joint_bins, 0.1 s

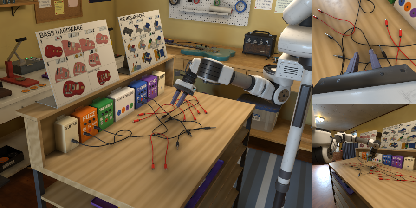R joints -53 110 96 122 101 102 -137, 695 72 961, 21 58 -79, 94 -34 1, 30. Torso joints 621. Base. Camera 67 1454 1600, 44 -81 -39, -87 -49 3

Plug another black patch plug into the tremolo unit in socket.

116 128 129 128 122 132 115 71 128 128 128 128
